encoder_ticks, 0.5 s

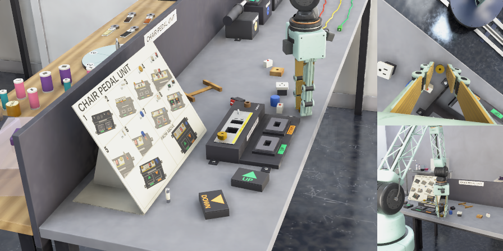R joints -3 34 132 0 13 -27, 583 30 29, 0 0 -100, -50 87 0, 38. Torso joints 97. Camera 274 1689 864, 33 -82 -47, -94 -35 -6
2013,2440,3555,2049,2200,1740,38,97

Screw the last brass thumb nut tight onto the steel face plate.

2013,2440,3555,2049,2200,1740,0,97
